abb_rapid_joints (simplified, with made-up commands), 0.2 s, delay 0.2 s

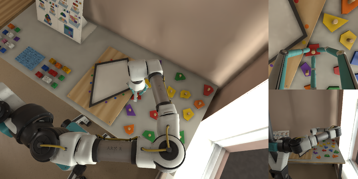R joints 115 62 -111 110 -87 80 -41, 499 -254 30, 0 0 -100, -4 -100 0, 27, tips 0 -20 200, 17 10 200, -17 10 200. Torso joints 202. Base. Camera 207 -473 941, 31 25 -92, 60 -80 -1
MoveAbsJ [115.0,62.2,-110.7,110.4,-87.2,79.9,-40.9], v10, fine, tool0;
g_MoveTo 26.7;
Set_thumb [0.0,-19.7,199.8];
Set_index [16.9,10.1,199.6];
Set_middle [-16.9,10.1,199.6];
Set_torso [201.5];
Set_base [0.0,0.0,0.0];

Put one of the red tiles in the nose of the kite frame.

MoveAbsJ [114.1,62.2,-111.0,110.4,-88.1,78.9,-40.8], v20, fine, tool0;
g_MoveTo 10.1;
Set_thumb [0.0,-9.2,199.8];
Set_index [9.4,6.1,199.6];
Set_middle [-9.4,6.1,199.6];
